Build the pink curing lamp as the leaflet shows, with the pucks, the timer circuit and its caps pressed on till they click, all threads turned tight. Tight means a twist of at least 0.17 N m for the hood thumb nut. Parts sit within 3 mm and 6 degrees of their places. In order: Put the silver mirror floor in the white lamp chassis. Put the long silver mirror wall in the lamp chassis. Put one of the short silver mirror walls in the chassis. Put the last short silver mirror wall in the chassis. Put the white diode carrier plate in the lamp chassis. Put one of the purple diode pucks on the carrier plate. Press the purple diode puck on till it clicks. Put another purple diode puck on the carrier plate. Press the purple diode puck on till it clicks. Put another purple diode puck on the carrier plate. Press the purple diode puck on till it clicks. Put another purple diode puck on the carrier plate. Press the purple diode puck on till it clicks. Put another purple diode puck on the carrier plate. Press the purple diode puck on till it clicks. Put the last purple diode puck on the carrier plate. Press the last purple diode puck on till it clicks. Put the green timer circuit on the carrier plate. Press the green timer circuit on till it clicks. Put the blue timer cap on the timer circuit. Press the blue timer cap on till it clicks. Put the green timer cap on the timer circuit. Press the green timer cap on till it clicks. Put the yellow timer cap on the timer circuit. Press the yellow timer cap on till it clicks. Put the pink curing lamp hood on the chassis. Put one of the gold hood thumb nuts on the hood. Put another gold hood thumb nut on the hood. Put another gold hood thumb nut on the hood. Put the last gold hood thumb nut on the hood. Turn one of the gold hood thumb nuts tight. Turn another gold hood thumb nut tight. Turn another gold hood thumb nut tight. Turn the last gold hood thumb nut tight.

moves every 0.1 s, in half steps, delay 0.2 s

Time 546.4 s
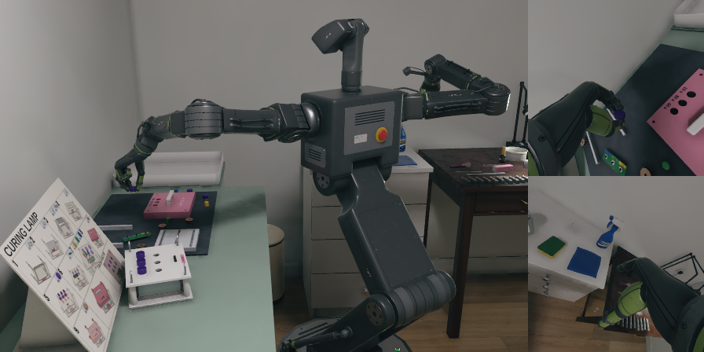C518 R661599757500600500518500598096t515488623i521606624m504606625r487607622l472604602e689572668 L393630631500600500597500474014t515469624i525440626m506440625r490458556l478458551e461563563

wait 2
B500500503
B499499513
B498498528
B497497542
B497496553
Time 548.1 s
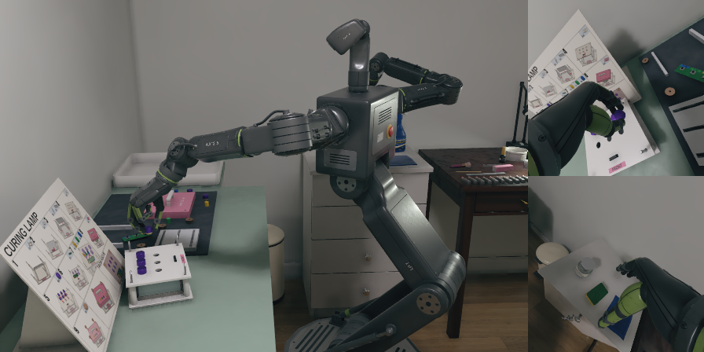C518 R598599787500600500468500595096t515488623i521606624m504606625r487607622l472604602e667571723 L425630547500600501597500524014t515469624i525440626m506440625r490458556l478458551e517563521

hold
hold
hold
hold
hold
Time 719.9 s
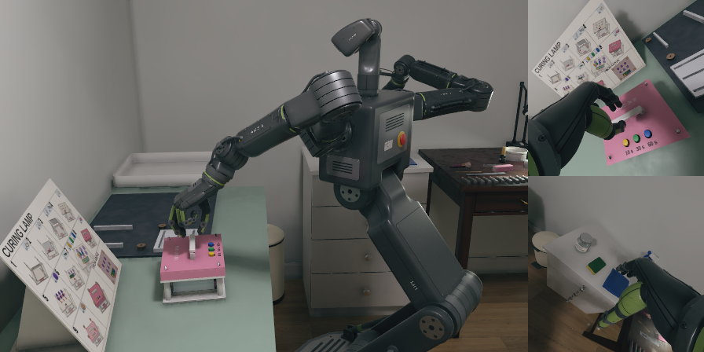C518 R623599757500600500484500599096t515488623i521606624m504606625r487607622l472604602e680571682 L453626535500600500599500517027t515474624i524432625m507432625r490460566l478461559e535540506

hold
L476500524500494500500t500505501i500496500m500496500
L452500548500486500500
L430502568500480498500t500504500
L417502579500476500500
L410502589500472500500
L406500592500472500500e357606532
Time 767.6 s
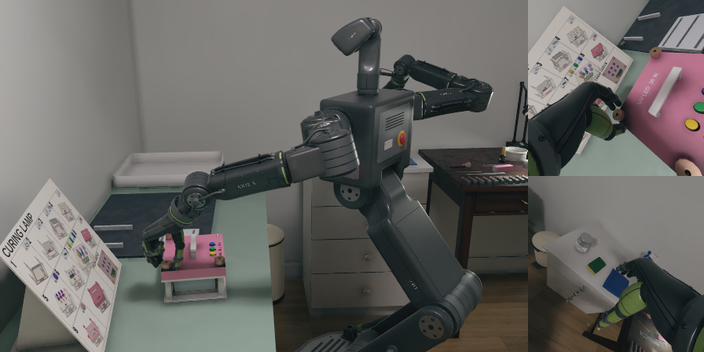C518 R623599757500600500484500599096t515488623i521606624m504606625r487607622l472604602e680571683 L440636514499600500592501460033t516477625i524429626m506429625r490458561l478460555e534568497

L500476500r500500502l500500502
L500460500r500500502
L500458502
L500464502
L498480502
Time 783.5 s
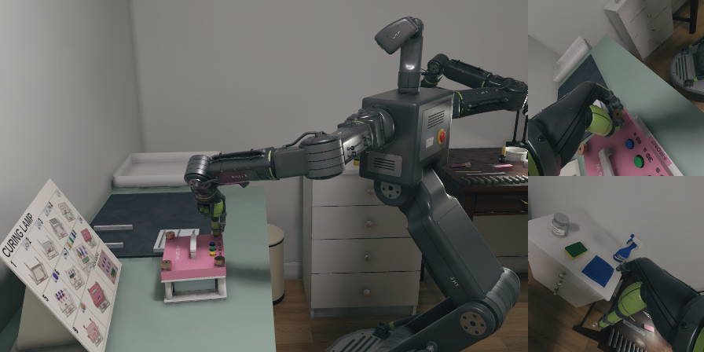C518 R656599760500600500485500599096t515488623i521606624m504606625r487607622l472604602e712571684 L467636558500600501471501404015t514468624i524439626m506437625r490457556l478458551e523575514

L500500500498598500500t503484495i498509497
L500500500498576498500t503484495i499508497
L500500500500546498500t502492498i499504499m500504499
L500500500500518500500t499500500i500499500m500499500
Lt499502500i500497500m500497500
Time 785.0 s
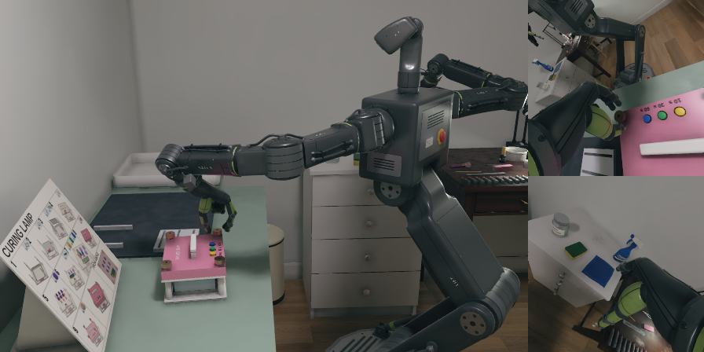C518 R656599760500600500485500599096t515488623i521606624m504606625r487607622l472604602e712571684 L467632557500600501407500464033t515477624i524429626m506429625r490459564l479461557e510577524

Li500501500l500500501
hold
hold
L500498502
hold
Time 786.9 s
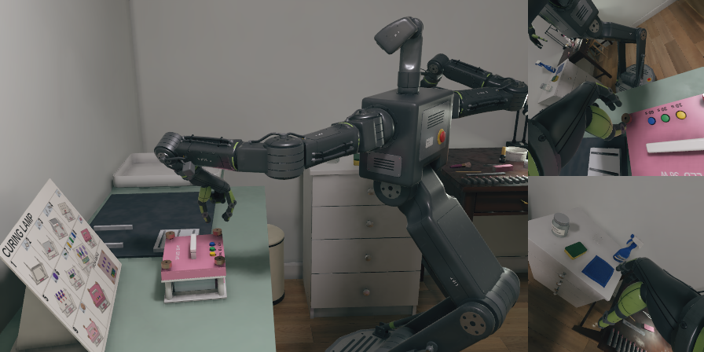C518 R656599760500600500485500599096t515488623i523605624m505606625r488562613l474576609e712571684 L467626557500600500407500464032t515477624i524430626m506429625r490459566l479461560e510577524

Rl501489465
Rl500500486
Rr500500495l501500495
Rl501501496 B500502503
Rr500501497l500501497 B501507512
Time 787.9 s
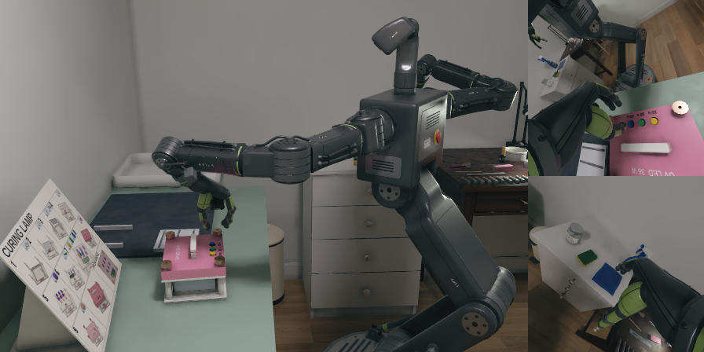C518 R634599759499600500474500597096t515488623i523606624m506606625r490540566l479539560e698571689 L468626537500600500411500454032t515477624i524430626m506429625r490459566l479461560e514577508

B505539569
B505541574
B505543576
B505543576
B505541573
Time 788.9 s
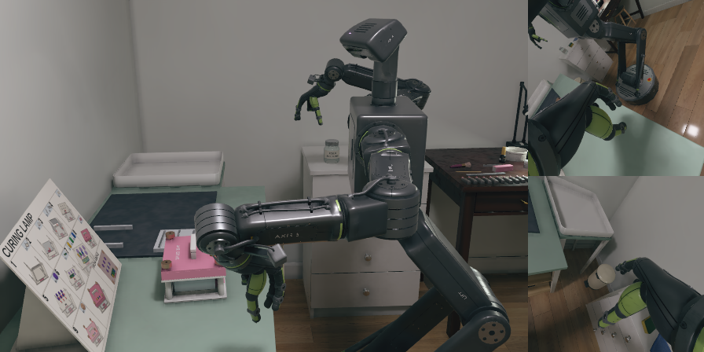C518 R534599716500600500429500571096t515488623i523606624m506606625r490540566l479539560e625571690 L502627442500600501446501416032t515477624i524430626m507429625r490459566l479461560e557577441

B502514525
B501507514
hold
hold
hold
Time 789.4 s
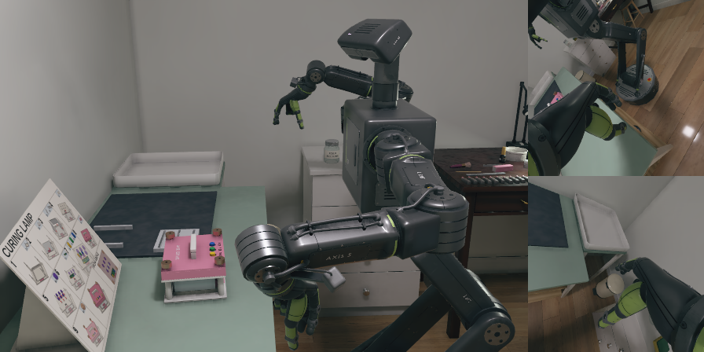C518 R521599706500600500424500565096t515488623i523606624m506606625r490540566l479539560e614571687 L512627429500600501454500411032t515477624i524430626m507429625r490459566l479461560e567577433

hold
hold
hold
hold
hold
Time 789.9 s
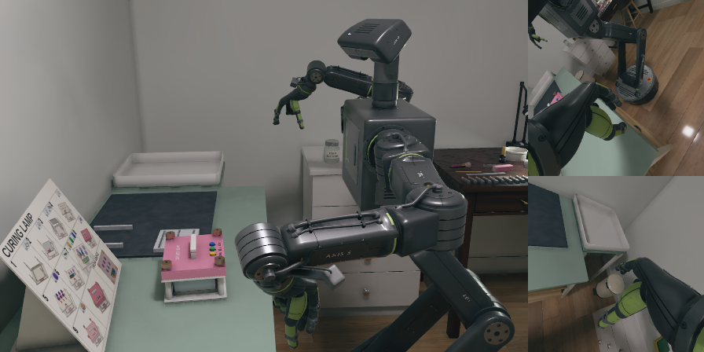C518 R522599706500600500424500565096t515488623i523606624m506606625r490540566l479539560e614571687 L512627430500600500454500411032t515477624i524430626m507429625r490459566l479461560e566577433

R489502487500490500500t500505501i500492501m500494500 L489498511500490500500
R480504472500478500500t500512501i500485501m500488500 L480498522500478500500
R471506459500468500500t500513501i501486501m500488500 L473500530500470500500
R466506449500460500500t500513500i501489500m500488500 L467500537500462500500
R459508438500452500500t500512500i500489500m500488500 L460498545500454500500
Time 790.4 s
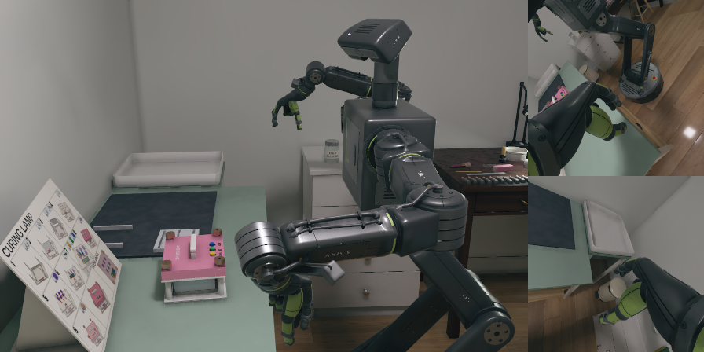C518 R518600701500600500415500553080t515499624i523592626m506596625r490540566l479539560e612572688 L509627434500600500466500406032t515477624i524430626m507429625r490459566l479461560e567577433

R454510428500444498500t500513500i500489500m500488500 L455498552500448500500
R451510417500438500500t500513500i500489500m500488500e454514526 L451498558500440500500
R450512409500436500500t500511500i500489500m500488500e445516529 L446498562502436502500
R452512406500434500500t500509500i500494500m500490500 L444498563502436502500
R454512402500434500500t500502500i500496500m500495500 L444500563500436500500
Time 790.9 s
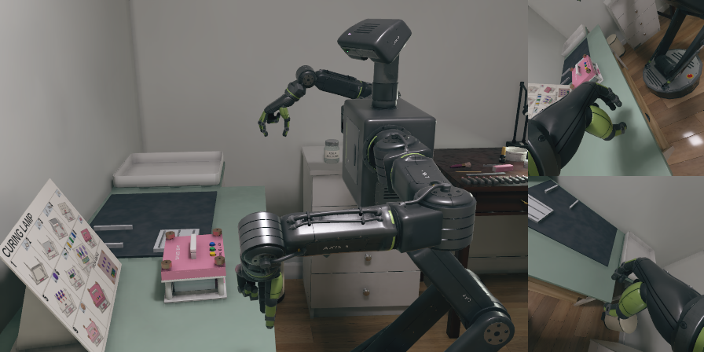C518 R506602680500600500400500501043t515517624i524575626m506577625r490540566l479539560e601575694 L497626448500600500517500402032t515477624i524430626m507429625r490459566l479461560e571576433

R459512398500434500500t500503500i500498500m500497500 L444500563500434500500
R461512396500434500500i500497499m500498499r500500499 L444500561500434502500
R461510394500434500500t501514497i499492498m500493498r500500497l500500498 L446500562500434502500
R461510392500434500500t500504499i500498499m500498499r500500499l500500499 L446498564500434502500
R465510393498436500500t500498501i500502501m500501501r500500501l500500501 L446498564500436502500
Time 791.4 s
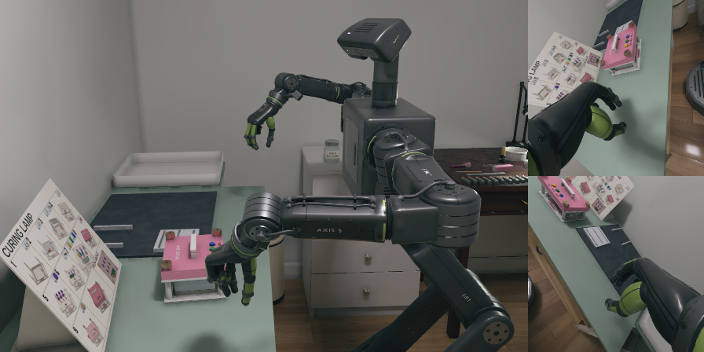C518 R495606651500600500419501441028t515525624i524568625m506569624r490541565l479539559e577574700 L482627466501600500572500430032t515477624i524430626m507429625r490459566l479461560e571576433

R467510395498438500500l500500501 L446500562500438500500
R467510393500436500500t500496501m500502501 L446498562500436500500
R465510391500434502500t500499500i500501500 L446498562500434502500
R467512389500434502500e364508448 L446498562500434502500e402514524
R470510387500434500500e368508430 L444496561500434502500e389506535
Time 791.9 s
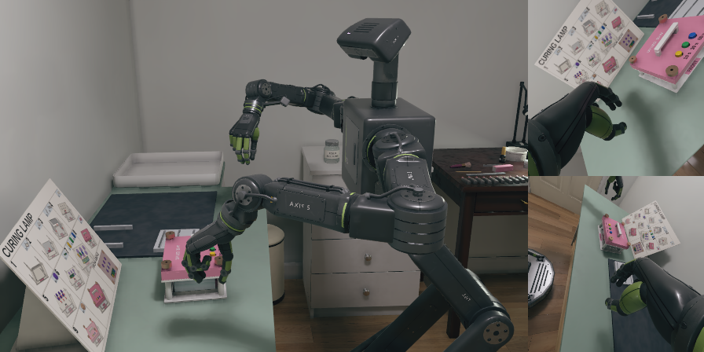C518 R485609622501600500469500405032t515523625i524570626m506570625r490540566l479539560e541576696 L468627483501600500599499483032t515477624i524430626m507429625r490459566l479461560e555580435

R470510387500434500500e371506417 L446494562500434502500e381510550
R472510387500434502500 L448496562500434502500e380512564
R474508385500434502500 L450498562500434502500e385508574
R474510385500434502500 L453498560500436502500
R476510387500436502500 L457498557500444500500
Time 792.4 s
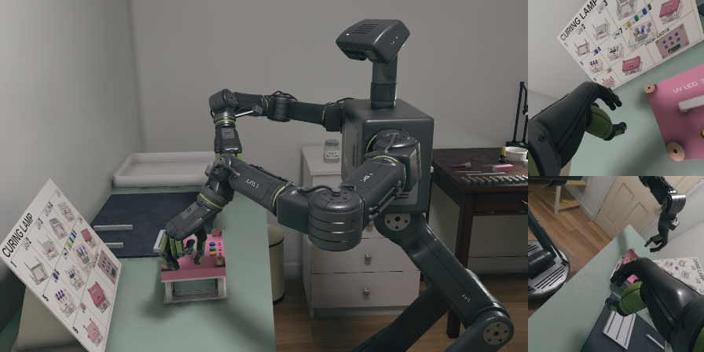C518 R476612591501600500532500405032t515523625i524570625m506570625r490540566l479539560e507578672 L453626500500600500590500544032t515477624i524430626m507429625r490459566l479461560e523582449

R477510394500440502500 L462498549500450500500
R480510404500446502500 L468496541500458500500
R483514418500452500500e470494377 L475498534500466500500
R487534441500464502500 L484504523500476502500
R493556461500478502500 L493510515500486502500
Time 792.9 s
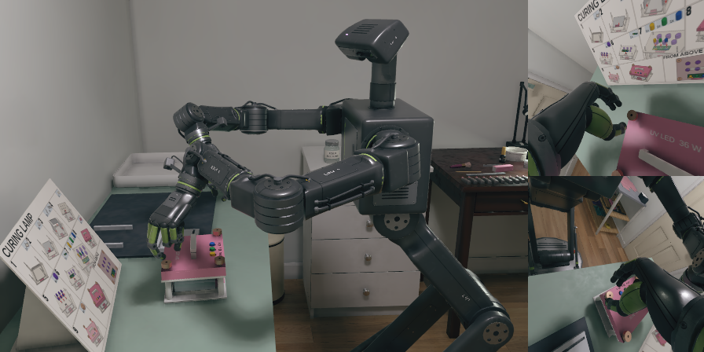C518 R468616563501600500577499436032t515523625i524570625m506570625r490540566l479539560e490579635 L442627513500600500562500578032t515477624i524430626m507429625r490459566l479461560e504584470

R498562480500488502500 L497510510500494500500
R501548494
R502526502 L502498502500500500500
R502508504
R502500502 L502498502
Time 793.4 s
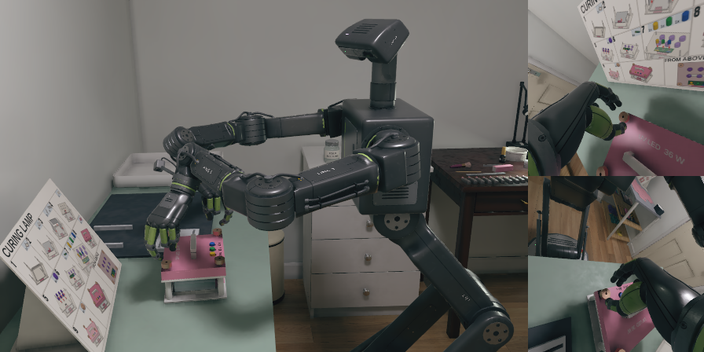C518 R467629557500600500584500445032t515523625i524570625m506570625r490540566l479539560e490585626 L441629515500600500557500582032t515477624i524430626m507429625r490459566l479461560e502585474

hold
hold
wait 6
R506498503 L504496502
L506496503
hold
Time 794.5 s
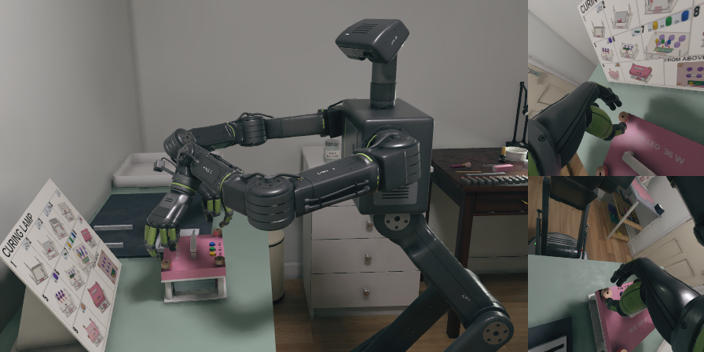C518 R467629558500600500583500445032t515523625i524570625m506570625r490540566l479539560e490585626 L441629515500600500557500582032t515477624i524430626m507429625r490459566l479461560e502585474

hold
R502508502500500498500 L502508498500498500500
R502518500 L502516496
R502522500 L502520496
R502518500500498500500 L502518498
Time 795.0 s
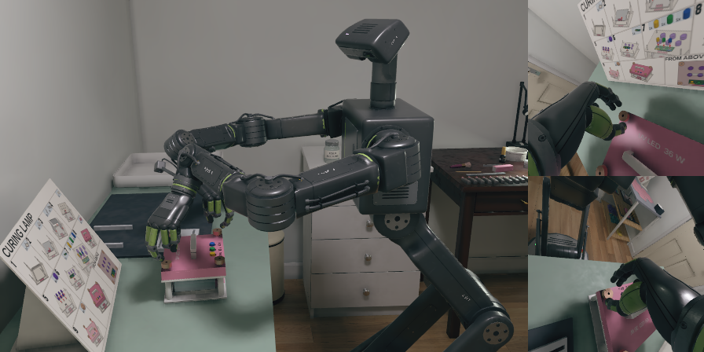C518 R468631558501600500583499445032t515523625i524570625m506570625r490540566l479539560e490586626 L441631514500600500556500583032t515477624i524430626m507429625r490459566l479461560e503586474

R502516502 L502518500
R502516502t500506500i500495500m500495500 L502514502t500494500i500506500m500505500
R502510502 L502508502
Rt500506500i500495500m500495500 Lt500495500i499507500m500505500
Rt500502500i500499500m500499500 Lt500499500i499502500m500501500
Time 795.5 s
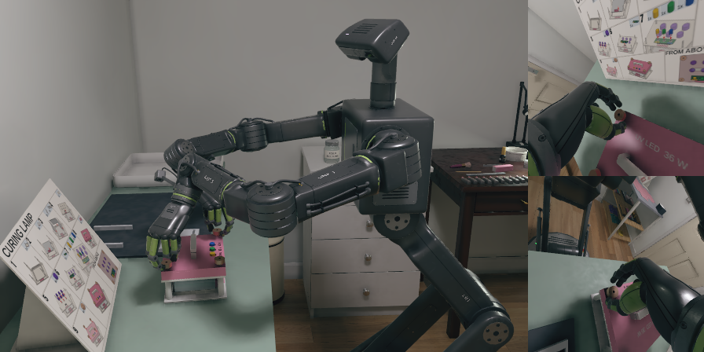C518 R467636557501600500584499446025t515527625i524567626m506567625r490540566l479539560e490589625 L441635514500600501556500583024t515473625i524434626m507433625r490459566l479461560e503588474

Rt500506498i500498499m500499499r500500499l500500499 Lt500494499i499504499m499503499r500500499l500500499
Rt501512496i499496498m500496498r500500497l500500497 Lt501489497i499506498m499505498r500500497l501500497
Rt501517495i499493498m500493497l501500497 Lt501493498i500504499m500503499
Rr500500497 Lt501493498i500505498m500503499r500500497l501499497
R504496500500504500500t502515496i499494499r500500497l501501498 L502496500500504500500t501492498i499506498m500503499r500500497l501500497
R504496500500524500500t502516495m500494498l501500498e500496522 L502496500500522500500t501490497i499507498m500504498l500500498e507490485
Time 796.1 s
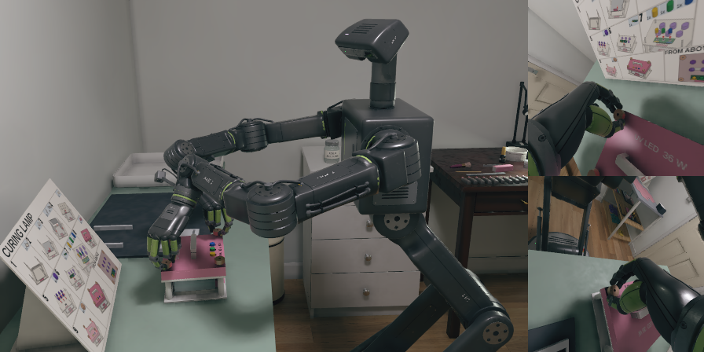C518 R467636558501600500584499446017t515530624i523563624m506563624r490540563l479539557e490589625 L441635514500600500556500583018t515470624i524437626m506437625r490460563l479461557e503588474

R502496500500548500500r500500497l500500498 L502496500500546502500t501488497m500504499r500500497l500500498
R502496500500576500500i499494498r500500497l500500498 L502496500500576500500l500500498
R502496500500598500500t502515496i499493498l500500498e516502588 L502496502500598500500t501487496m500505498r500499497l500499498
R500496502498600500500r499501497l500501498 L502496502500600500500t501485496i498507498r500499497l500499498
R500496502498592502500 L502496502500594500500t501484495i498508498m500506498e547490448
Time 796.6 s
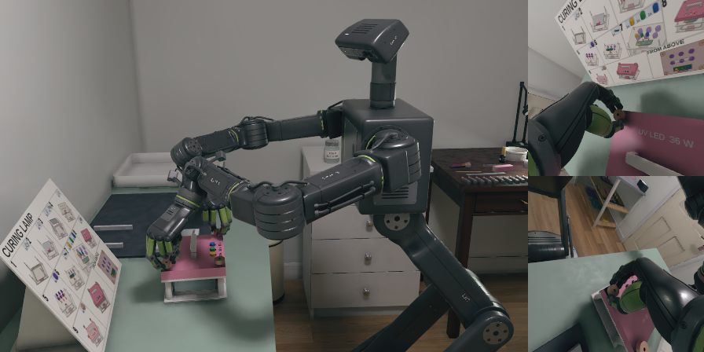C518 R467637558501600501552501415017t515531624i523563625m506563624r491540559l479540554e492589641 L441635514500600500586500551017t516469624i524438625m506437625r490460559l479461553e511586462

R500496500498586500500 L502496502502586500500i498509497r500499498l500499499
R500496500498580500500r500501499l500501499 L502496502502580500500e529482470
R500494500498578500500 L502498502502576500500t500486495m500507497r500499499l500499499
R500496502500576500500 L502496502502576500500t500488496i499507498m500506498r500499499
R500496502500576498500t501515495r500501499 L502496502500576500500t501486496i499508498
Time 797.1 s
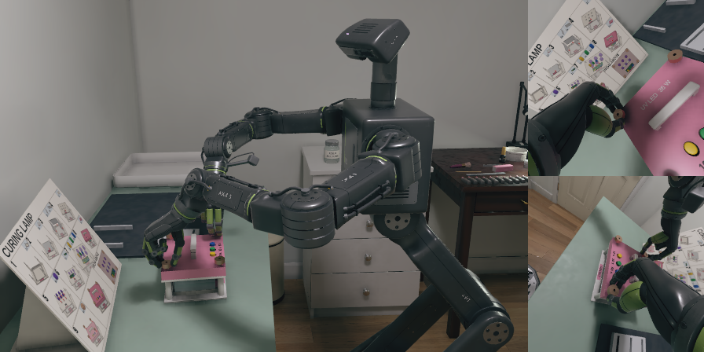C518 R467637558501600501472501404017t515531624i523563625m506563624r490541557l478541552e496583653 L441635514501600500595499470016t515469624i524438625m506437625r490458556l478459551e520583452

R500494500498578500500 L502496502500576502500t501484495m500507497
R500496502498580500500 L502496502500580502500
R500496502500582500500 L504496504500584500500t501486496m500506498e467530537
R500496502500588500500 L504496504500588500500
R502496500500598500500 L504498502500598500500t500487496i498507497m500505498
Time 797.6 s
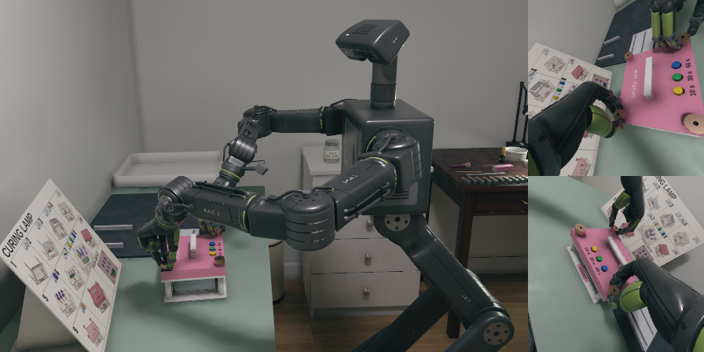C518 R467637558501600500415501448017t515531624i523563625m506563624r490542556l478541551e493584646 L441635514500600500551500414016t515469624i524438626m506438625r490457556l478459551e516588456

R502496500500602500500t501511497i500495499m500496499 L504496502500602500500t500491498i499504499m500503499
R504496502500584500500t501503499i500499499m500499499e489500419 L504496504500586500500t500497500i500501500m500501500
R504496502500554500500t501499500i500502500m500501500e493478445 L506496505500554500500t500501500i500499500m500498500
R504496502500506498500t501497500i499504500m500503500 L506496503498506502500t500503500i500496500m500496500
R504496502500460498500t501494500i500505500m500505500r500500501 L504498502496460502500t500505499i500491500m500493500r500500501l500500501
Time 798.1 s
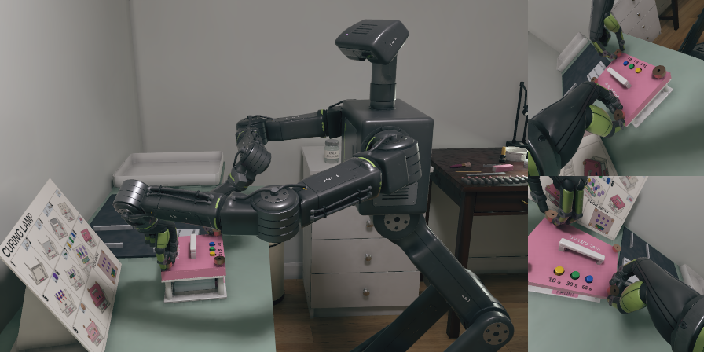C518 R467637558500600500404500527019t514530624i524564625m506564625r490542556l478541551e489585627 L441635514501600502472502404018t516471625i524438626m506438625r490457556l478459551e502588475

R502498502502422500500t500493500i500505500m500506500r500498503l500499504e508488571 L502500500496422500500t500505499r500500503l500501503
R502498502502402500500t500496500m500504500r500498506l500499503 L500498500498400500500r500503505l501503504
R502498502500402502500r500499504l501498506e519488586 L500498500500400502500t500501500r500502506l501502505
R502500502498406500500l501499504 L502498500502408502500m500499500r500501503l500501503
R502498502500412500500r500500502l501499504e516478552 L502498502502414502500r500500502l500500502
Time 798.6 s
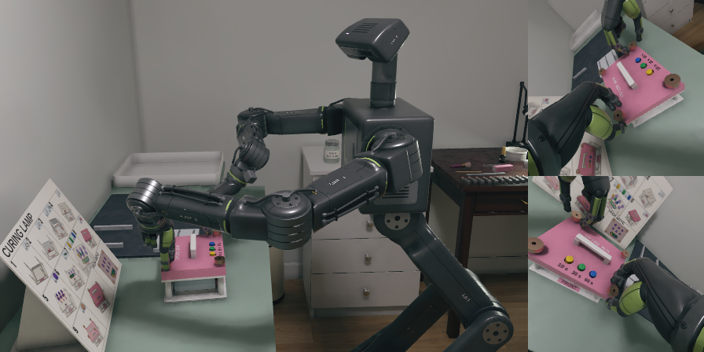C518 R467636558501600501404501472032t515523624i523570625m506571625r490540560l478540554e492581643 L441635514501600500528499404032t515477624i524430626m506430625r490459560l478461554e515589458

R502498502500420500500l500500502 L502498502500420502500r500500502l500500502
R500498502498424500500r500500502 L502498502500424500500e513502489
R500498502498426500500r500500502l500500501 L500496502500426500500r500500502l501500502e502520502
R500496502498428500500r500500502 L500498502500426500500r500500502l501500502e495540514
R500498502498430500500r500500502 L502498500500426500500e486540523
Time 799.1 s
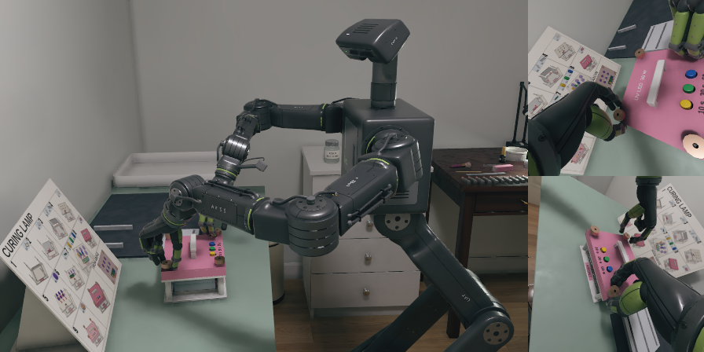C518 R467637558501600502452502412032t515523624i523570625m506571625r490541564l479539559e495578652 L441635514500600500587500451032t515477624i524429626m506430625r490460564l478461558e521589453

R502498502500424502500e494554475 L502498500500422500500r500500501
R504500502500414502500e492578455 L502498502500416500500
R504500502500406500500t500504500i500496500m500496500e488564433 L500498502498408500500t500496500i500506500m500505500
R504500502500398500500 L500498502498398500500
R504500502500400500500t500504500m500496500 L502498500498398500500i500506500m500505500
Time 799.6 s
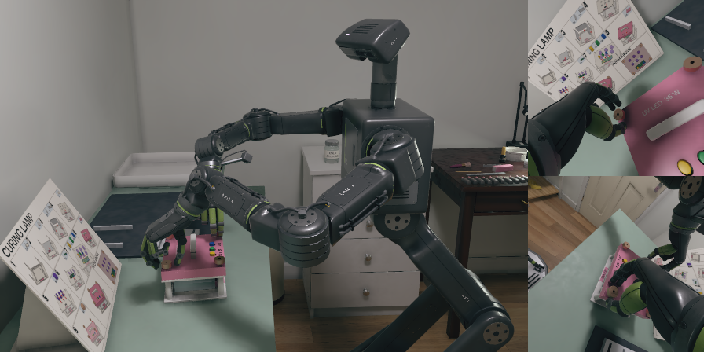C518 R467636558501600501524501403032t515523624i523570625m506571625r490540566l479539560e493591643 L441635514500600501597500523032t515477624i524430626m506430625r490460566l479461559e514596461

R504498500500418502500t500504500i500496500m500496500 L504498500498418500500t499497500i500504500m500505500
R504496500502448502500m500496500 L506498501498450500500t499497500
R502496500502498502500t500499500i500499500m500499500 L504498502498498498500t500501500m501500500
R502498500502546502500t500505499l500500499e504502543 L502498502498544498500t501496499i499503499m500501499l500500499
R502498502502582502500t500511497i500498499m500498499r500500497l500500498 L502498500500582500500t501489497i499507498m500504498r500500497l500500498
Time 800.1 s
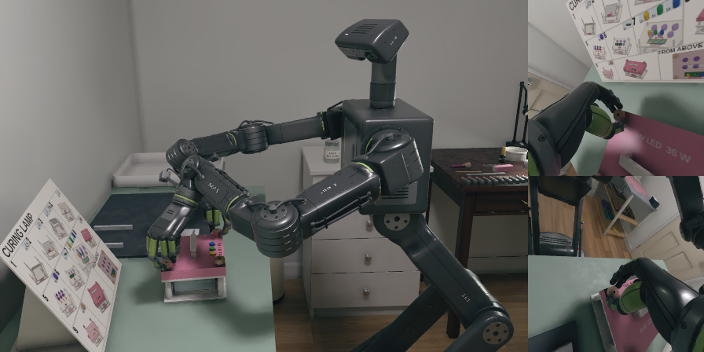C518 R467636557502600500580499441022t515527625i523564625m506564625r490540566l479539560e491591628 L441635514499600500561500579020t515472624i524437626m506437625r490460566l479461560e506598474

R500498504500600500500t501518495i499494498m499494497l501500497e518500590 L504498502500600500500t501485496i499508497m499506497l501500497e551484424
R502496502498600500500r500500497 L504496502500600500500r500500497
R502496500498594502500t503515496i499493498m500494498r500500497l501501497 L502496500500596498500i498507498m500506498r500500497l501499497
R502496500498588502500m500494498r500500497 L502496500502590500500
R502494500498582500500r500500497l500500498 L502496500502582500500r500500497l500500498e525480470
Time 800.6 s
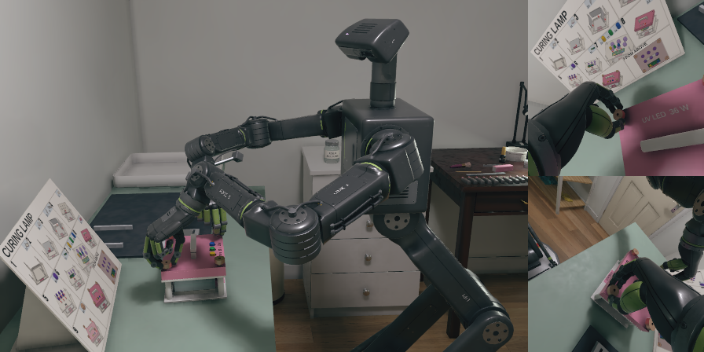C518 R467637558501600502513501401017t513531623i523563624m506563624r490540563l479539557e495590649 L441636514500600500599500513016t516469623i524439625m506438624r491460562l480461557e517595457

R502496500498580500500r500500497l500500498e503492510 L502496500502580500500t499488496i499508497r499500497l500500498
R502496500500582500500 L502496500502582500500
R502496500498584500500r500501498l500501498 L502496502502584500500
R500494500498586500500 L502496502502586500500r500499498l500499498
R500494500500590500500 L502496502500590500500
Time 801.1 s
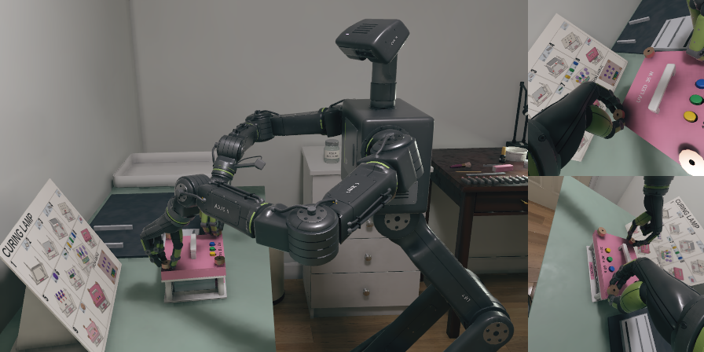C518 R467637558501600501439502421016t513531624i524563625m506563624r490540558l479540553e496588651 L441636514500600500579500438016t516469623i524439625m506438625r490460558l479460553e520592454

R500496500500594500500r499501499l500501499 L502496502500594500500
R502496500500600500500e481512418 L502496502500600500500
R502496500500604500500t502511497i499495499m500496499e482506406 L504496502500602500500t500491497i499505498m500505498r500499499l500499500
R502496500500588500500t501504499i500498499m500498499r501500500e485486416 L504496502502586500500t500497499i500502499m500501499r500499500
R502496502502560500500t500499500i500501500m500501500l500499501e489470441 L504496502500560500500t500501500i500499500m500499500r500500501l500501500
